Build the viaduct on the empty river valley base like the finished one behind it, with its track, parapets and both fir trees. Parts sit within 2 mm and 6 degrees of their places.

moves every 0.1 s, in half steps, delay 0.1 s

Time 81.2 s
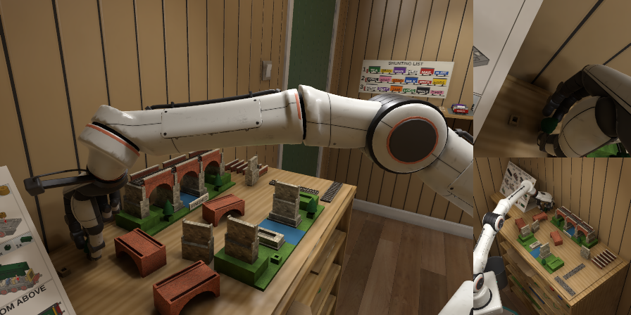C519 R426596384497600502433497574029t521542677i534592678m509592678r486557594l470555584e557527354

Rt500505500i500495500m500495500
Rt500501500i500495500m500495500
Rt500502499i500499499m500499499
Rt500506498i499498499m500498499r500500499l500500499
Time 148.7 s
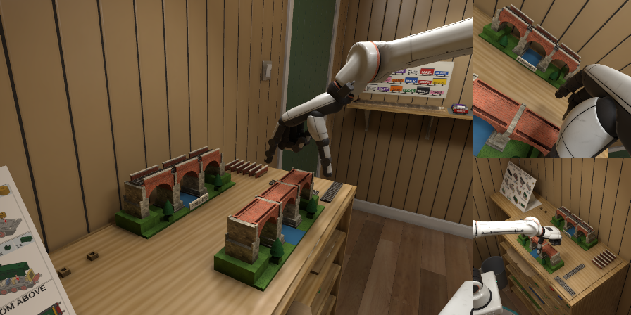C519 R540568434498600499417499555099t521484675i521648676m509562607r486557594l470555584e637487342

Rm500500499
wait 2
R501498502500502500500t500503501i500498501
R503498510500506500500t500512502i500487502
R506498522500512500500t500517502i500481502
R509498543498524501500t500515501i500485501
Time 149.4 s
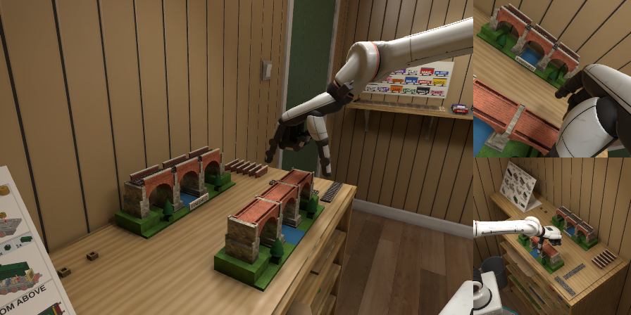C519 R541568435498600499418499557094t521488676i521644677m509562606r486557594l470555584e637487342

R513496562499536503500t500510500i500489500
R515496574499544503500t500510500i500489500
R516494583499548503500t500511500i500489500
R515496586499550503500t500511500i500489500
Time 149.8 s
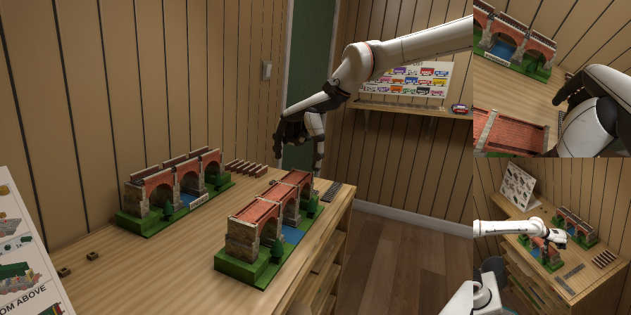C519 R543567447496600497435499576067t521505677i522625678m509562606r486557594l470555584e633486347

R515500586502552503500t500509500i500489493
R516508579502552503500t500508498i500488487
R515514570502552503500t500508494i501488480
R513524557504552502500t500510486i502490485
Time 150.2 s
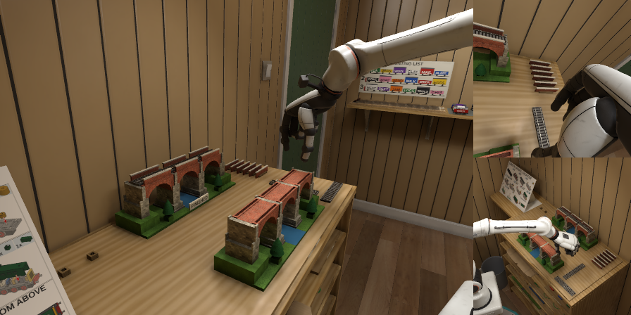C519 R546568465492600498468500595046t521518677i522608672m509562606r486557594l470555584e627487355

R511536547504552502500t501509483i502491491
R508552534503552501500t500504491i501497498
R504564523503552501500t501506491i500497500
R502574511504552502500t501504494i500498500
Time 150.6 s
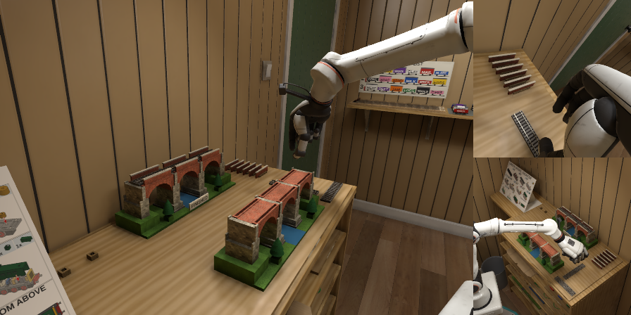C519 R548576477489599501507500600029t522529660i524597656m509562606r486557594l470555584e620488363

R503582501504550502500
R502580496504546500500t501502498
R500570496503540501500t501503500
R501550497503526501500
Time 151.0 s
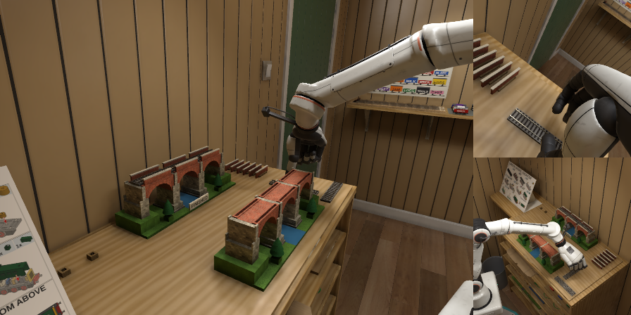C519 R548593478488599508543498590024t523533654i524595657m509562606r486557594l470555584e611492371

R503532498502512499500t500504499i500497499m500500499r500500499
R502512496500504500500t500502500i500499500m499500500r500500501
R501502497t500502499i500498499r500501500
Rt500501500i500501500m500500501r500500501
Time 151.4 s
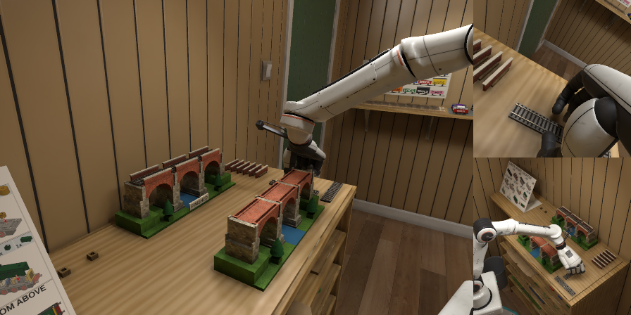C519 R548601478489599510555498584019t524537654i524594656m509562605r486557593l470555584e606494374

Rt500501500
R502500499
R503508501
R503518501
R502518499
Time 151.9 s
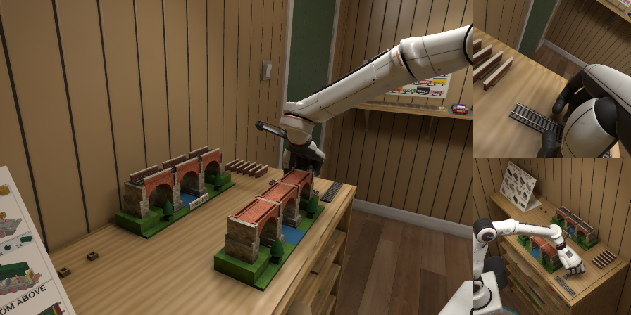C519 R548602478489599510555498584019t524538654i524595656m509562606r486557594l470555584e606494375

R502514499
R502508499
hold
hold
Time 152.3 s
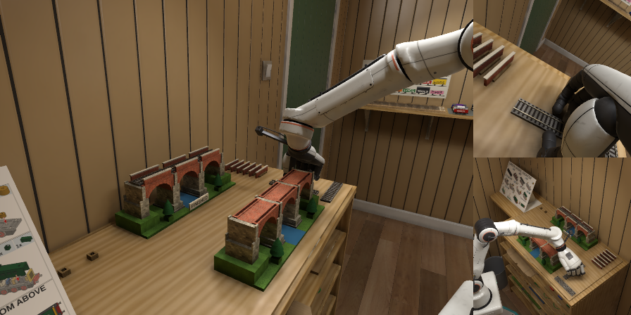C519 R548605478489599510554498584019t524538654i524595656m509562606r486557594l470555584e605495376

hold
hold
hold
R503496498
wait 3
Rt500505500i500496500
hold
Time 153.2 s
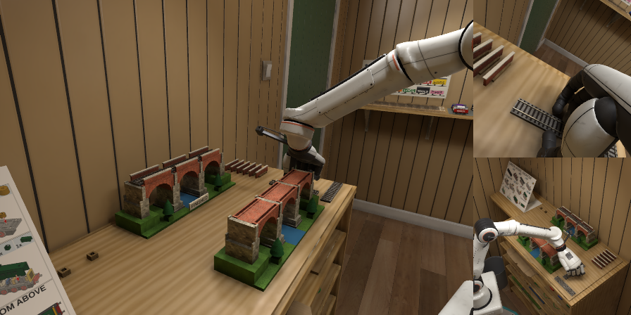C519 R548605478489599510554498584019t524538654i524595656m509562606r486557594l470555584e605495376

Ri500495500
Ri501495500
hold
Rt500498500i500499500
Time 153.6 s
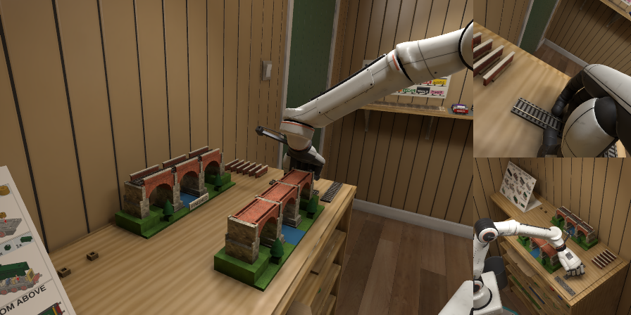C519 R548605478489599510554498584012t524543655i525590657m509562606r486557594l470555584e605495376

Rt501501499i500498499m500500497r500501498l500501499
Rm500499495r500500496l501501496
R502498499t501504499i501496498r500500496
R502494499m500500495r500500496l501501496
R502486499500498500500m500500496r500500496l500500497
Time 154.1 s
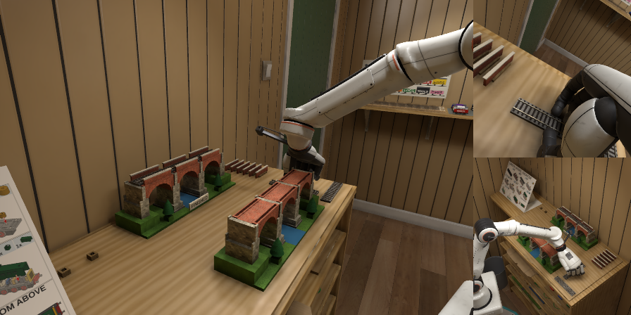C519 R548605478489599510554498584011t525542654i525589656m509561601r486557591l470556581e605495376

R502476499500496500500t500504499i500496499m500500496r500500496l500500497
R502460499500490500500i500495499m500500496r500501496l500501497
R502438499500480500500t500505498m500500496r499501496l501501497
R502416499500472500500t500506498i501494498m500500496r499501496l501501497
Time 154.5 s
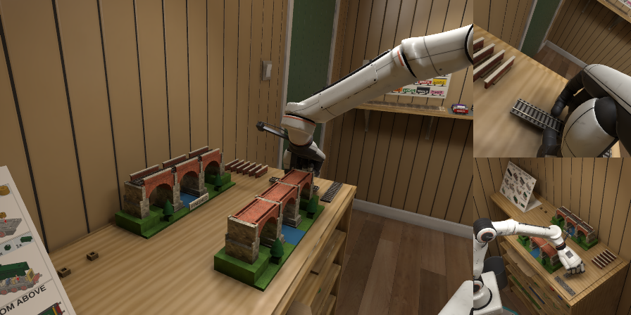C519 R548600478489599509551498586011t524542655i525588656m509561596r486557586l470557577e607493374

R501398497500464500500m500501496r499501496l500501497
R495394480500456500500
R486404455501452502500
R475430429499450503500m500502498r500502498l500501499
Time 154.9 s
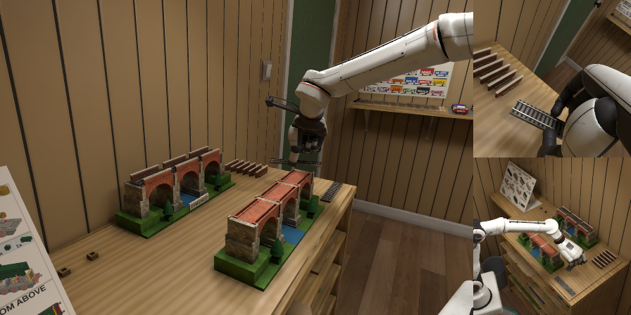C519 R547580476487599506526497596012t524542655i525588657m509562591r486558581l469558574e618489365

R465456407498450501500
R460478396500454500500
R457492391498458501500m500500499r500502499
R457500391497458502500
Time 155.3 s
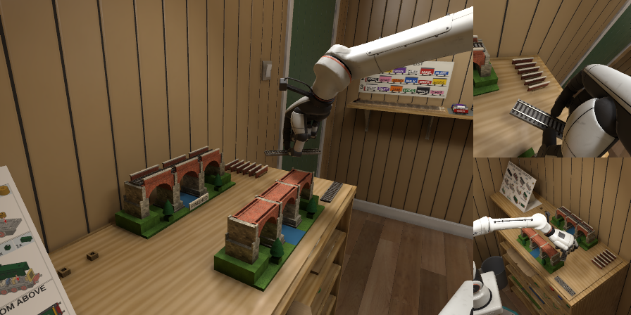C519 R540569458486599502490496599013t524542655i525588657m509564589r486560580l469559573e629486352

R457502391497458502500
R458500388497458502500
R457500391496460500500
R458500392496460500500
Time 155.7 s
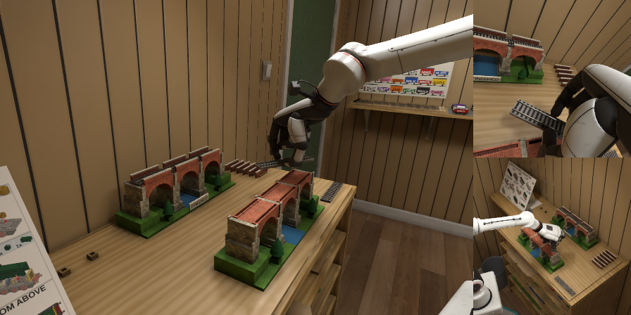C519 R530569433486599498460496591013t524542655i525588657m509564589r486561579l469559573e637486344

R458500392497460502500
R458500392497460502500
R458502392496460500500
R462504402496462500500
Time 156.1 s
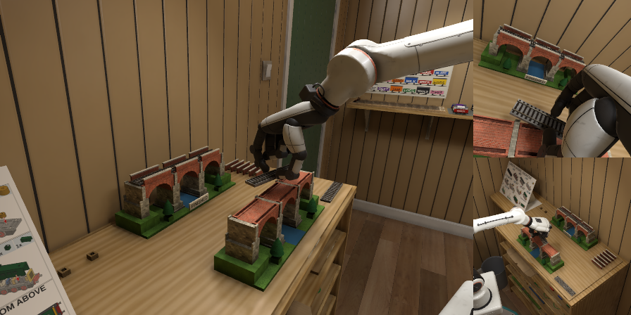C519 R521568410488599494434496575013t524542655i525588657m509564589r486561579l469559573e643487342

R467506415496466500500
R479514443497474502500
R490522476497486502500
R500522496
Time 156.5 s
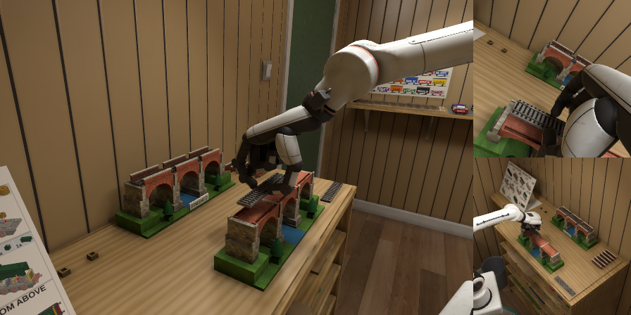C519 R514570392490599492418497557013t524542655i525588657m509564589r486561579l469559573e644487343

R503510501
hold
R502500499498500501500
hold
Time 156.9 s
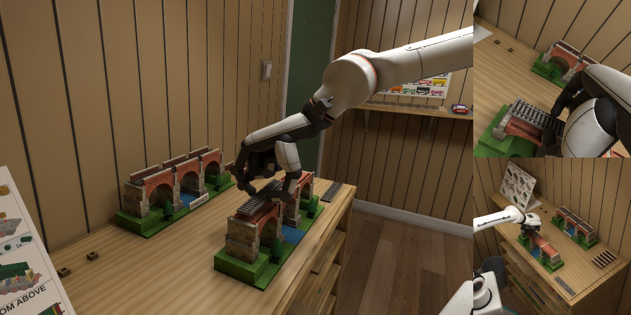C519 R513572391490599490416497555013t524542655i525588657m509564589r486561579l469559573e643487344

hold
R503510501497500502500
R504518502496500505500
R502518503
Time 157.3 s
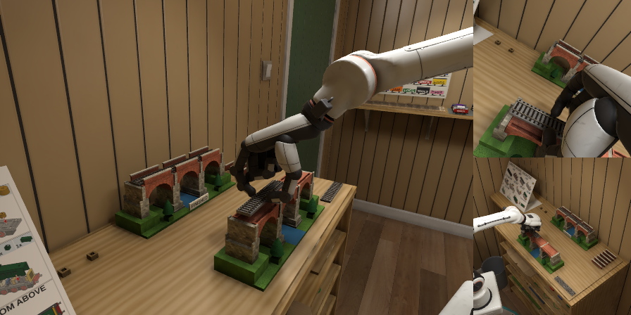C519 R513573391489599489416497555013t524542655i525588657m509564589r486561579l469559573e643487344

R501508502
R502504499
R503502501
R503502501
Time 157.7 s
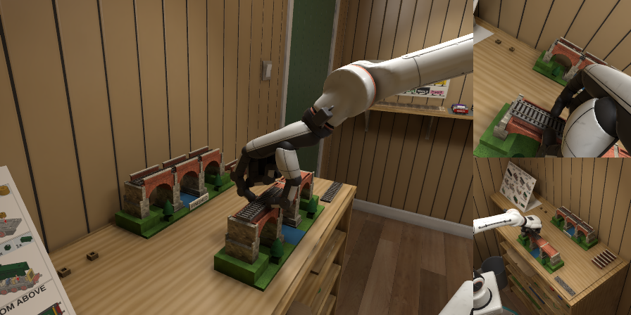C519 R513576391488598488416497555013t524542655i525588657m509564589r486561579l469559573e642487344

R501504502
R500504500
hold
hold
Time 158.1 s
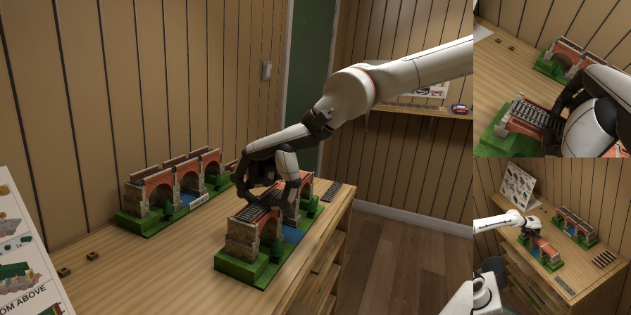C519 R513577391488598488416496555013t524542655i525588657m509564589r486561579l469559573e642487344

hold
hold
R503500501
hold
R501500502
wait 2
Rt500505498i501496498
Rt500502499i500498499
Rt500499500i500501500
Rt500498500
R503500501t500497500i500503500
Rt500497500i500503500
Rt499495501i499506500m500499503r500499502l500499502
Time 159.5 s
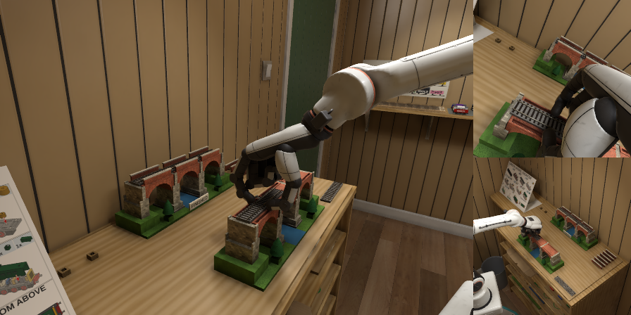C519 R513577391488598488416496555015t524541654i525590657m509564589r486561579l469559573e642487344

Rt499495501i499504500m500499508r500500505l500500504
Rm500497511r500498505l500498505
Rt500496501m500498510r500497509l501497508
Rt500498500m500500508
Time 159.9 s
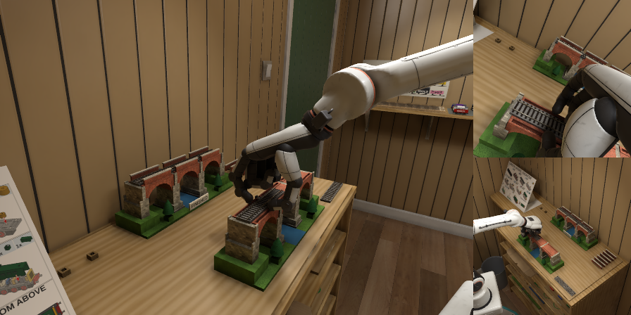C519 R513577391488598488416497555020t524537655i524595657m509561598r486560584l468558577e642487344

R503488501m500501505r499501505l501500504
R504476502m500501503r500500503l501500502
R516464519t500502500m500500502r500500503l501500502
R533462536r500499502
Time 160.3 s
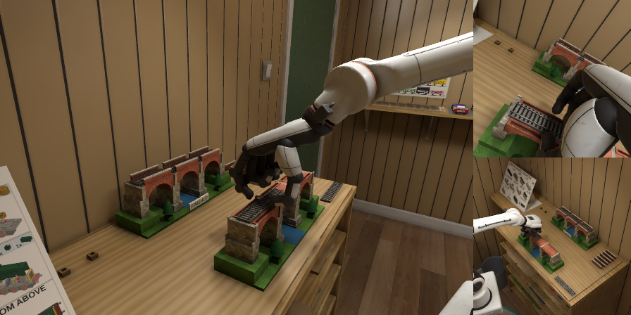C519 R514574392488598488416496555022t524535655i524595657m509562604r486558591l469556583e643487343

R554474561t500503500r500499502l500499501
R570494580
R576504590
R577506589501500497500
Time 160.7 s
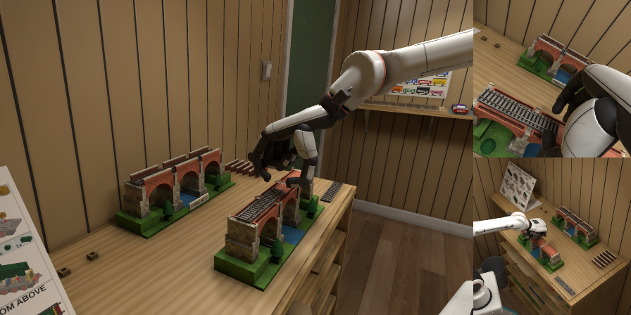C519 R526570406487598487416496555019t524538655i524595657m509561605r486557594l469555584e645488339

R577508589l501500500
R578508591
R578506591
R577506589502500496500
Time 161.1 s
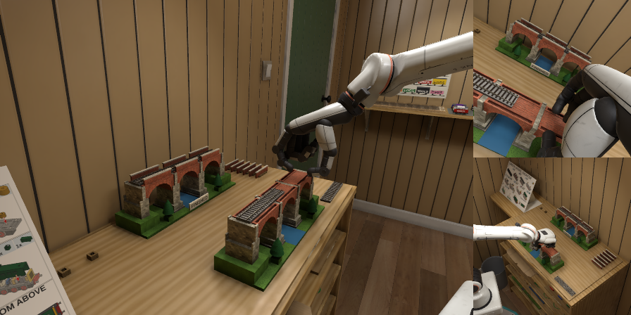C519 R543571426487598488416496555018t524539655i524595657m509561605r486557594l470555584e640487338

R578506591
R578508591
R577508589
R577510589
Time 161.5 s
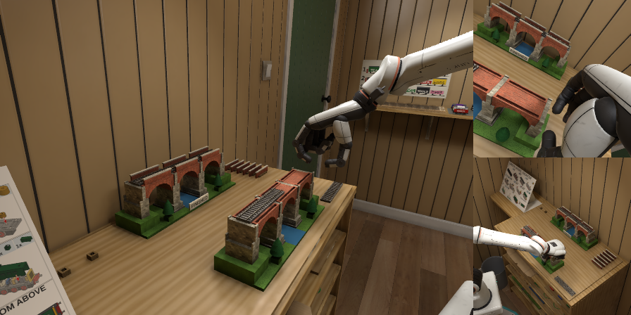C519 R560573446488599488416496554018t524539655i524595657m509561605r486557594l470555584e634486344

R575520589
R570536580502500496500
R554564561
R535588540
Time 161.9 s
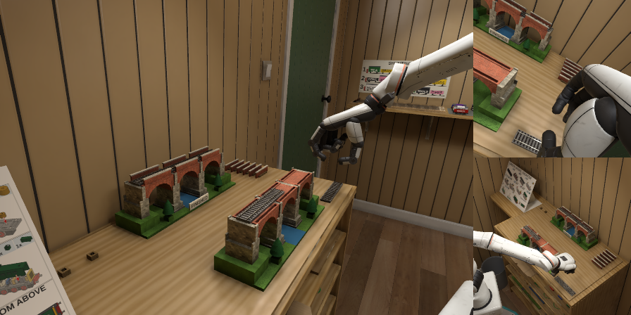C519 R576579465489599489416497554018t524539655i524595657m509561605r486557594l470555584e630487359

R516592519
R504584502503500498500
R500560496
R500536496
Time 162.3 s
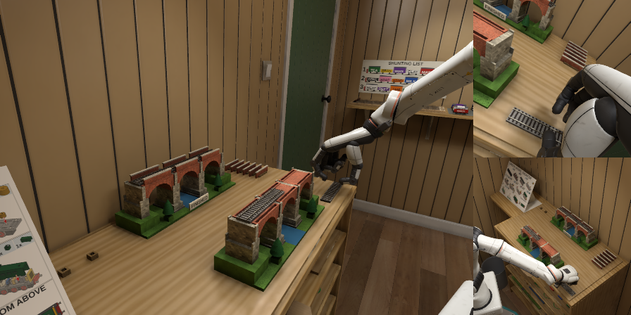C519 R579598469490599489416497554018t524539655i524595657m509562605r486557594l470555584e629489370

R501516497
hold
hold
hold
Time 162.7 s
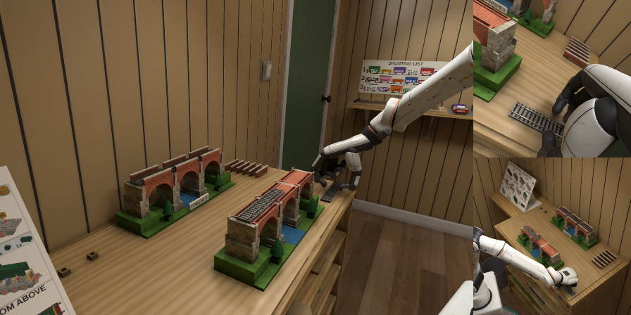C519 R579601469490599490416497554018t524539655i524595657m509561605r486557594l470555584e629489372

hold
R499498498
R498498497
hold
hold
